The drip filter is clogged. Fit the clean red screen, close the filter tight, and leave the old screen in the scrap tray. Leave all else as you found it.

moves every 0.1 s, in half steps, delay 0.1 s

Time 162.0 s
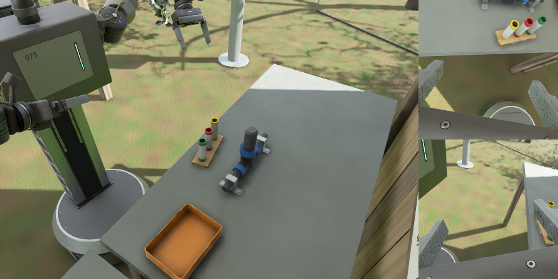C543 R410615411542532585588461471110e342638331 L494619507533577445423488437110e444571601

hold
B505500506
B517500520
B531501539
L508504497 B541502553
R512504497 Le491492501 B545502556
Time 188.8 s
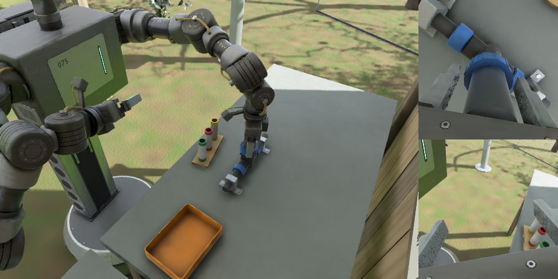C543 R444615410523532592592461490110e394638318 L538664415500600500511500599070e500587463

hold
hold
hold
L499500498500544500500
L499500498498590501500e499476507
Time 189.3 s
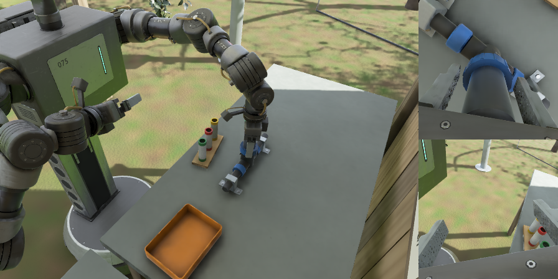C543 R444615410523532592592461490110e394638318 L538664416500600500521500598070e500586464

L500500500498612501500
L501498502500614500500
L500500500500614500500
L500500500500612500500e497488503
L500500500500610500500e500496504
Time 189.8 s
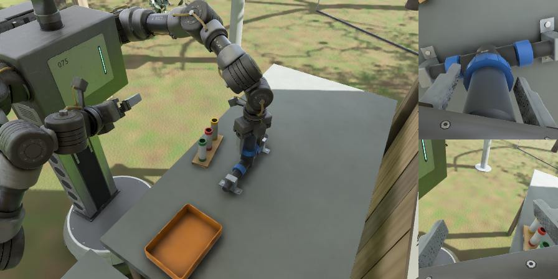C543 R444615410523532592592461490110e394638318 L538664415499600500594500534070e499581465

L501500502499612498500e503504503
L500500500500612500500
L500500500500612500500e500502500
L498500501500614500500
L499500503500612500500e503504503
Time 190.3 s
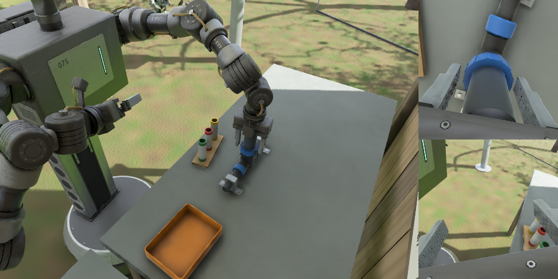C543 R444615410523532592592461490110e394638318 L538664416500600500578500438070e499580465

L500500500500612500500
L500500500500612500500e500502500
L500500500500612500500e501504502
L500500500500612500500e502502504
L500500500500614500500e501500502
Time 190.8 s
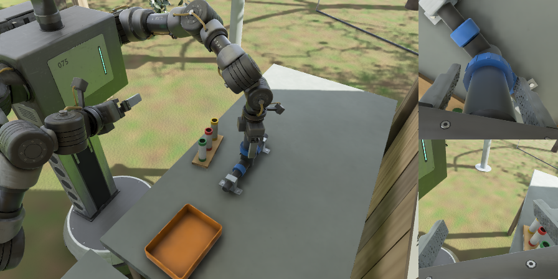C543 R444615410523532592592461490110e394638318 L538665416500600500488500401070e500581465

L500500500500612500500e501502502
L500500500500612500500e501502502
L500500500500614500500e501502502
L500500500500612500500e501500502
L501500502500612500500e501500502
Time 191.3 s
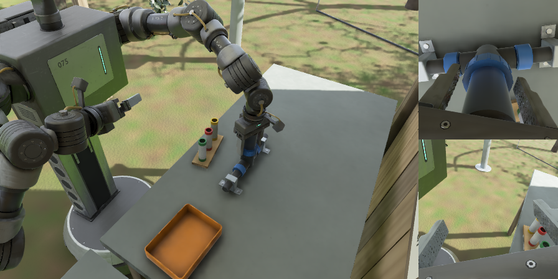C543 R444615410523532592592461490110e394638318 L538665415500600500410500457070e500581465

L501500502500612500500e501500502
L500500500500612500500e501502502
L500500500500614500500e500500500
L500500500500614500500
L500500500500612500500
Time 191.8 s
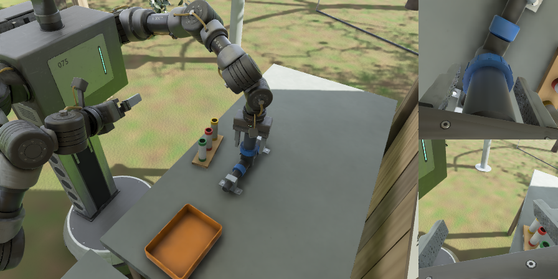C543 R444615410523532592592461490110e394638318 L538665416500600500416500554070e500580465

L498500501500604500479
L498500501500570500500
L500500500498528501500
L502500499498506501500
L501498502
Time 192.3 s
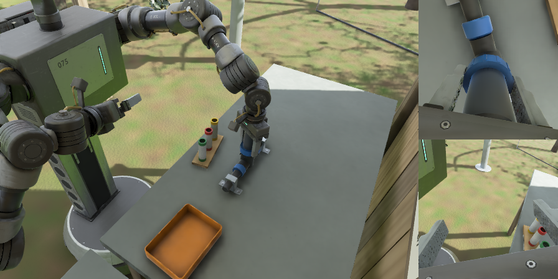C543 R444615410523532592592461490110e394638318 L538665415500600500454500589057e499577465

hold
hold
L501498502500500500490
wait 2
L501498502500456500500
L500498500500412500500e508526499
L501498502500390500500
L501498502500388500500
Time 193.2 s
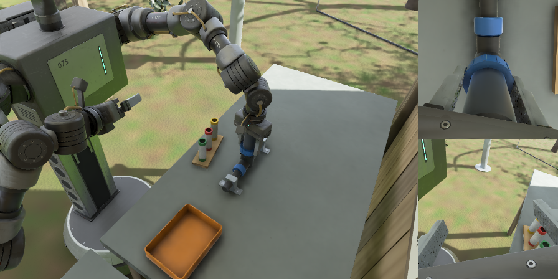C543 R444615410523532592592461490110e394638318 L538665415500600500417500556056e500581465

L501498502500390500500
L499498503500390500500
L499498503500390500500e500510496
L499498503501390502500e498502496
L499498503500390500500e499498498
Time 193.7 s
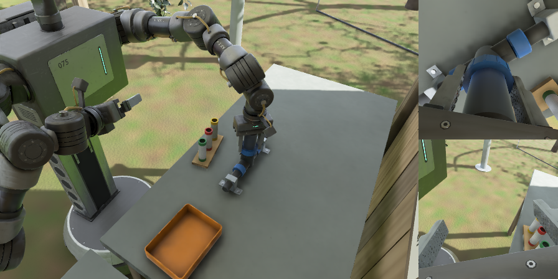C543 R444615410523532592592461490110e395638318 L538665415500600500408500461056e501585464

L499498503500390500500e499498498
L498498501501390502500e497498499
L498498501501390502500e497496499
L496498502501392502500
L496498502500390500500e500500500
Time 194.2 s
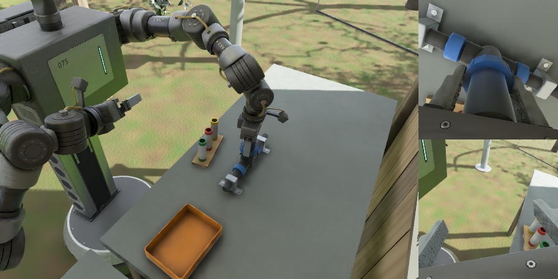C543 R444615410523532592592461490110e394638318 L538664415500600500483500402056e500585464

L498500501500390500500e501496502
L498498501500398500514
L498498501500432500500
L498500501500470500500
hold
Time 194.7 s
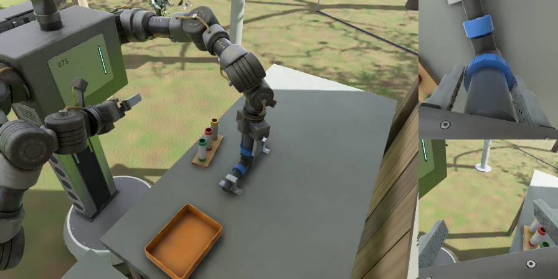C543 R444615410523532592592461490110e394638318 L538664416500600500551500414070e501586464

L500500500
hold
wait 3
L500500500500538500500e496484502
L500500500500574500500
L498498501500590500500
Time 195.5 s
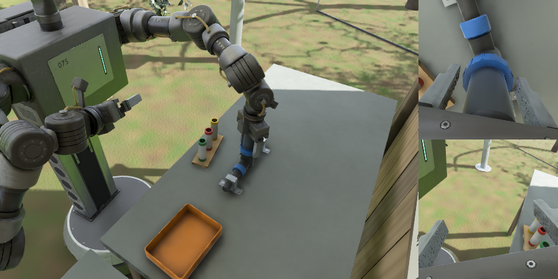C543 R444615410523532592592461490110e394638318 L538665416500600500527500404070e500583464

L498498501498590501500
L500500500500590500500
L501500502500590500500e499498498
L500500500500590500500
L503498501499584498500e505502507
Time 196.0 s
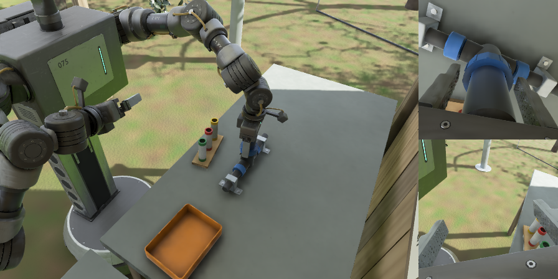C543 R444615410523532592592461490110e394638318 L538664416500600500456500410070e499580465

L504490498492556490500
L506482498482522482497
L507476497475502476497
L507474495474498474494
L506478493474500474500
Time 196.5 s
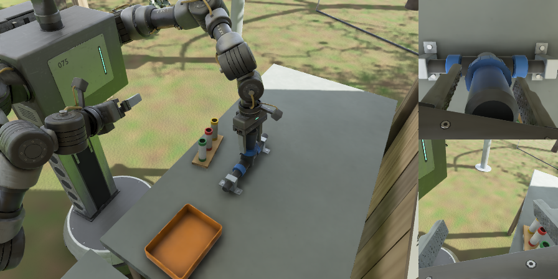C543 R444615411523532592592461490110e394638318 L540660415516598484429500429064e506575481

L505482491475500476500
L504486494478500479500
L503490497483500485500
L501494497490500491500
L502498499497500497497
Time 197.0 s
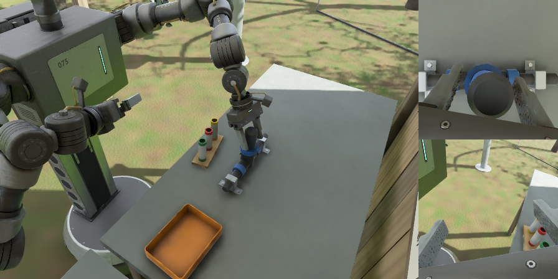C543 R444615410523532592592461490110e394638318 L541657413531590469429500429064e510574493

L499500498500500500497
hold
L500500500500500500471
hold
hold
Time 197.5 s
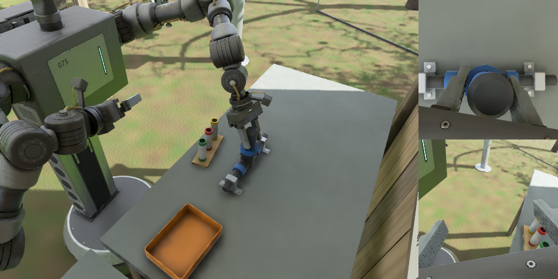C543 R444615410523532592592461490110e394638318 L541657413531590468429500429040e510574493

hold
hold
hold
L500500500500500500490
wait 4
R527506502498510505500 L500472500
R554514504495520513500 L500442500
R570520506494528518500 L501420502
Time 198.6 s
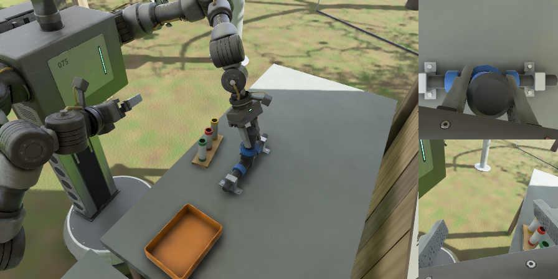C543 R448616410527533590592464486110e398637319 L541653413531590468429500430040e509571493

R574522506492530518500 L499414503
R578522505492532518500e542464508 L499406503e474444504
R578520505492532518500e539454505 L500412506500498500500e474446506
R579522502493534520500e540448507 L508430529500492500500
R580522504491534521496e547450513 L515454557500486500500
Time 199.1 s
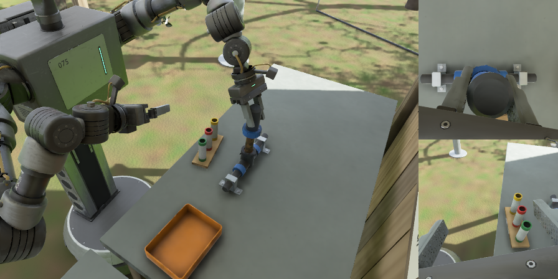C543 R467622412543544579590477464110e409629321 L541631414532590469430500429040e504558496

R580524504491534521500e548450517 L524482590500478500500
R578522506491532519491e550450522 L530502609500474500500
R578522505492532518500e554450530 L529514618501474502500
R577522503492532518493e552446532 L528518614500474500500
R576524501492534518500e547436530 L528520614500474500500
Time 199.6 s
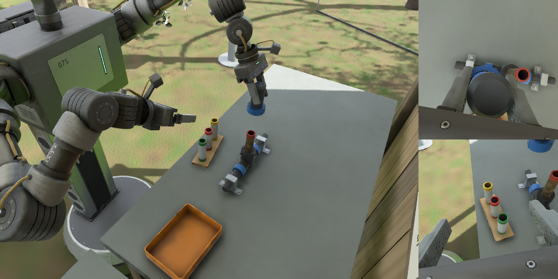C543 R487628413553558562580490441095e422616328 L547629439537590476446499416040e505558516

R576522501492534518491e551436539 L527520612500476500500
R574522502491532521500e554442547 L525520613501476502500
R572522502493532520490e553442554 L524520605503476501500
R572522502492532518500e550446557 L519514583502482499500
R574522500492532518488e552446567 L512510556502488499500
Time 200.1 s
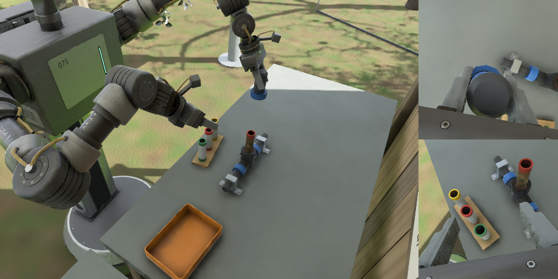C543 R507634414556571542561498421075e435601340 L554634467541590484465500406040e505561536

R572522501492532518500e550454573 L504504526500494500500
R572518501492534518489e549450581
R572522502492534518500e549458592 L500500500
R571520503492530518494
R557516502494526516500
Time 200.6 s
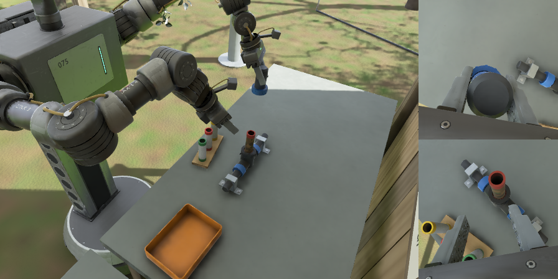C543 R526640414552583521536501407046e447590361 L555635473542590486469500405040e505563538

R542512502494520511500
R522506500496512506500
R508502499
hold
hold
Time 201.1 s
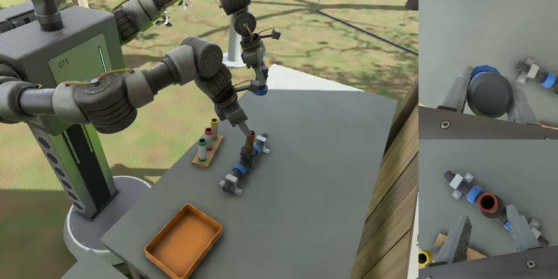C543 R533642414548587512525500403046e451588372 L556635473542590486469500405040e505563538

hold
hold
R510520504
R522542506
R530560509
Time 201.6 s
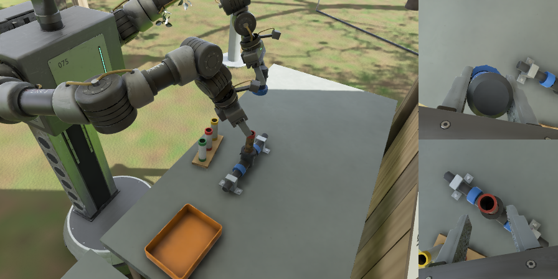C543 R535644415548587512525500403046e452590374 L555635473542590486469500405040e505563538

R534562510
R530554509
R522540506 L498498501
R510522502
hold
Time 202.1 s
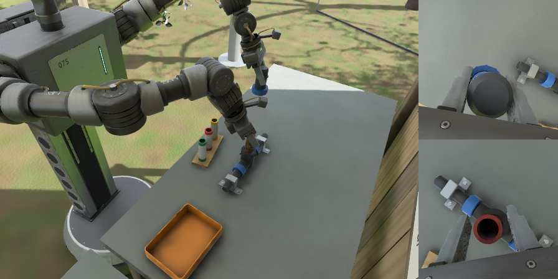C543 R542658417548587512525500403046e455597381 L556635473542590486469500405040e505562538

hold
R500498500500500500478
hold
hold
hold
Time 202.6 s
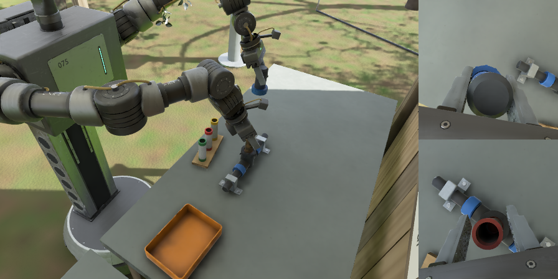C543 R542658417548587512525500403033e455597381 L555635473542590486469500405040e505562538

hold
hold
R499500498500500500496
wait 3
R500472500
R497448497
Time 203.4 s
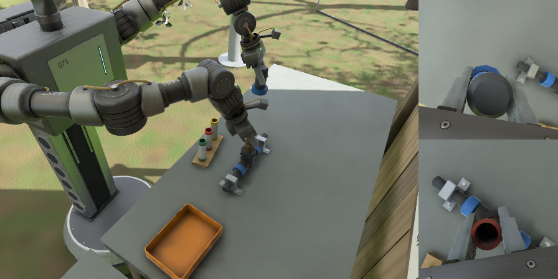C543 R542658417548587512525500403027e455596381 L555635473542590486469500405040e505563538

R488438481500504500500
R475448461500510500500
R458472431500518500500
R446492407502522499500
R439506395502524499500e458496394
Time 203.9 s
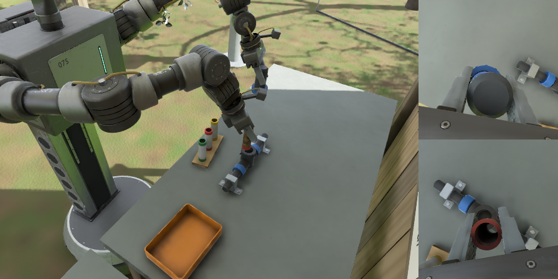C543 R536646406549587507516499401027e450591366 L555635473542590486469499405040e505563538

R439508395501526502500e450476406
R436506399501526502500e447474414
R437506401499526503500e444476422
R438506398498526501500e444480428
R440508397500524500500e439476432
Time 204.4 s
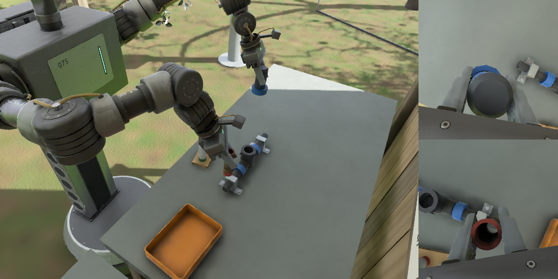C543 R520648380550587497493500400027e436586344 L555635473542590486469500405040e505562538

R437508396500524500500e439482437
R435508397501526502500e438492439
R439510400501526502500e441494447
R440518403501524502500e441494451
R450532421498520501500e451504460
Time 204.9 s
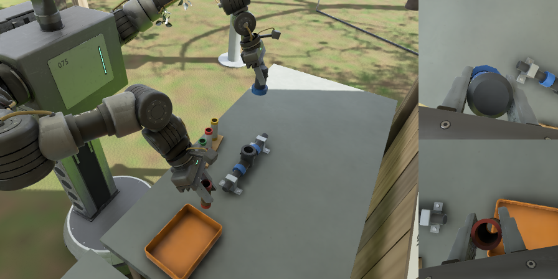C543 R504650353547587486471500404027e419583328 L555635473542590486469500405040e505562538

R463546442498514501500
R481550469500508500500
R495544489
R500526500
R500510500
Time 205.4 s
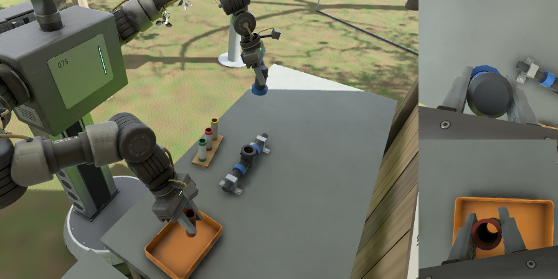C543 R497661342546587482462500407027e415589324 L555635472542590486469500405040e505562538

hold
hold
hold
hold
R500524500
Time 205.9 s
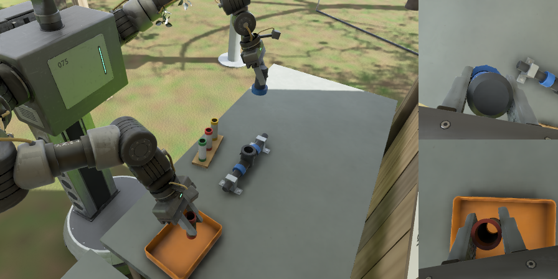C543 R497662342546587482462500407027e415589324 L555635473542590486469500405040e505562538

R500546500
R500556500
R500548500
R499536503
R498524501500500500521
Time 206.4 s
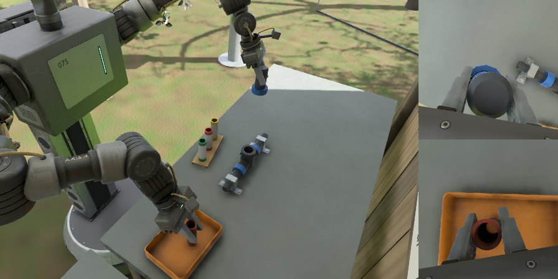C543 R498673342546587482462500407027e416596323 L555635472542590486469500405040e505562538

hold
R500504500
hold
hold
hold
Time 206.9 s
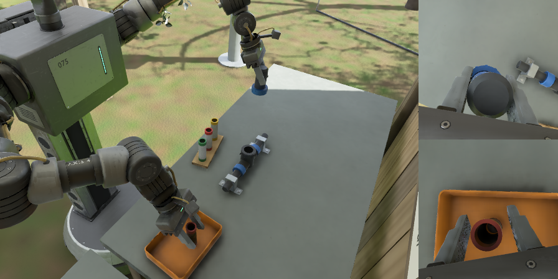C543 R498675342546587482462500407048e416597323 L555635473542590486469500405040e505562538

hold
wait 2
R500470500
R500438500
R501410508500498500500e497440508
R500404522500494500500e496434510
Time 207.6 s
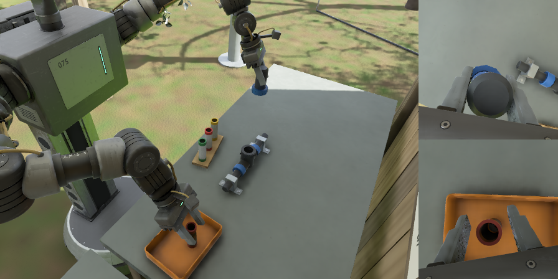C543 R498664343546587482463501407048e416591324 L555635472542590486469500405040e505562538

R503424553500486500500
R506456582500478500500
R509484605500472500500
R511496615500470500500
R510504617500470500500
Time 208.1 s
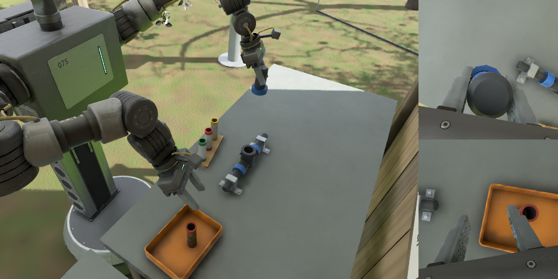C543 R499653364549587491482500402048e421583330 L555635473542590486469500405040e505562538

R508502618500470500500
R506504619500468500500e545494546
R508502618500468500500
R507502616500468500500
R508502618502468499500
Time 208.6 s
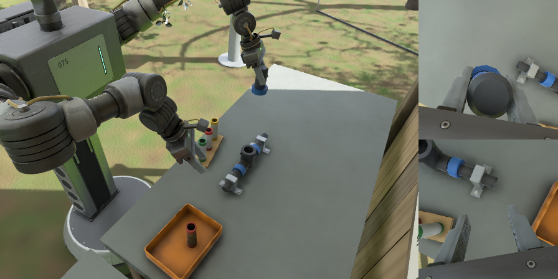C543 R501654395550587504509500400048e433582342 L555635473542590486469500405040e505562538

R508504618502468499500
R507504616500470500497
R506502614500470500500
R506502608500472500497
R503502585502478499500e525498550
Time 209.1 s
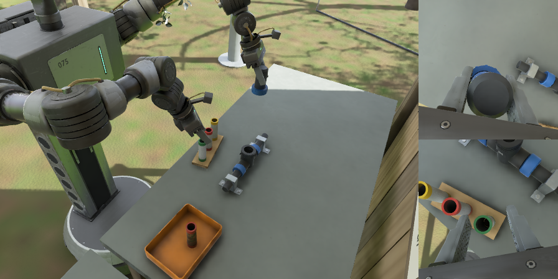C543 R503655425546587518536500407045e445584359 L555635473542590486469500405040e505562538

R501502556502484499500e516500532
R502500525e507498517
R499500509e502500506
hold
hold
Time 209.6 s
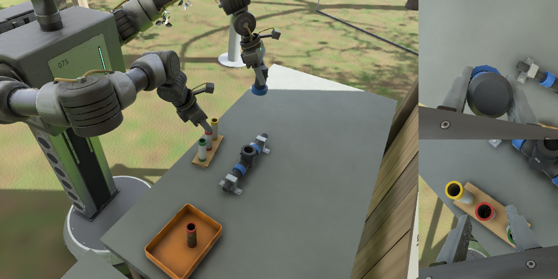C543 R504655432545587522543500410045e447583363 L555635473542590486469500405040e505563538

hold
R487504499500500500495
R477512501
R489526505
R511540511
R528554514
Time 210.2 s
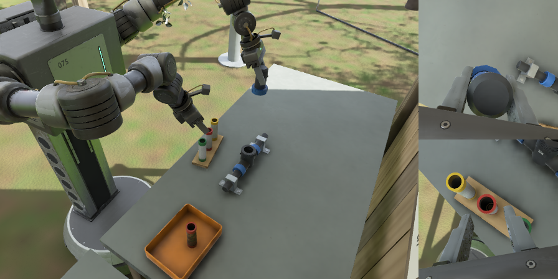C543 R501659433545587522543500410040e448587364 L555635473542590486469500405040e505562538

R532560515
R530556514
R522542510499500498500
R510522504
hold
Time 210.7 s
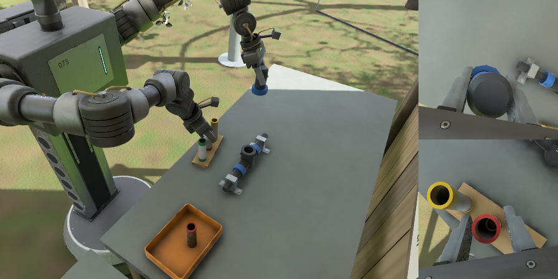C543 R508672437545587521543500410040e451596369 L555635473542590486469500405040e505562538

hold
R498498501500500500484
hold
hold
R500500500
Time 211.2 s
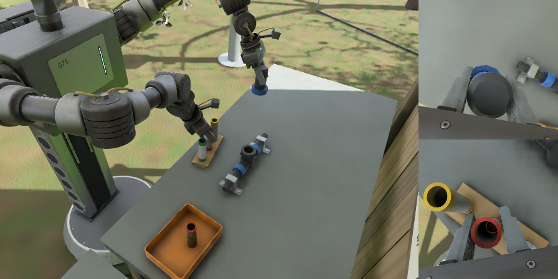C543 R508672437545587521543500410027e451596369 L555635473542590486469500405040e505563538

hold
R500500500500500500496
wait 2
R500472500
R500444500
R498420501
R497414499
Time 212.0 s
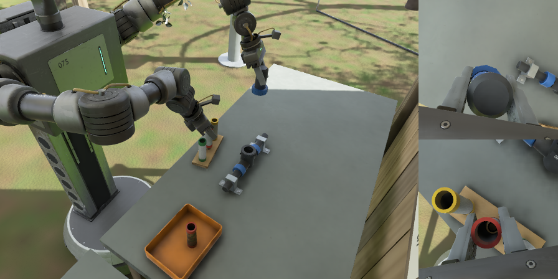C543 R509667437545586521543500410027e451592369 L556635473542590486469500405040e505562538

R500408500
R503412497
R515428485500504500500
R532448467500508500500
R551480446500512500500
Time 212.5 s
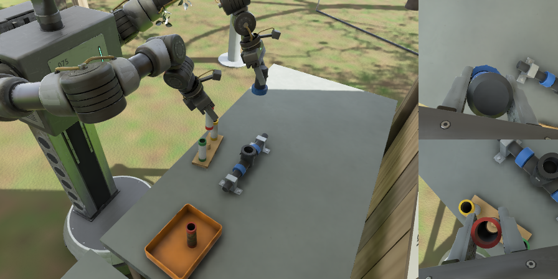C543 R511644435546586521541500409027e447577369 L555635473542590486469500405040e505563538

R567508431500516500500
R576522423500518500500
R573522426499516498500
R555516445499512498500
R537510463499510498500
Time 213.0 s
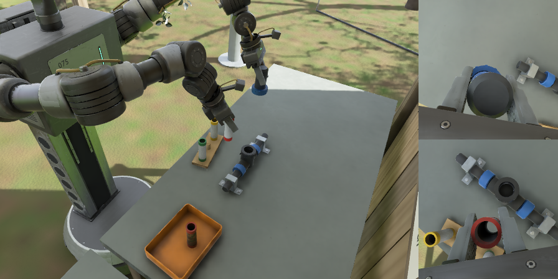C543 R526645419547587515530500405027e448580368 L556635472542590486469500405040e505562538

R518504482
hold
hold
hold
R518506506
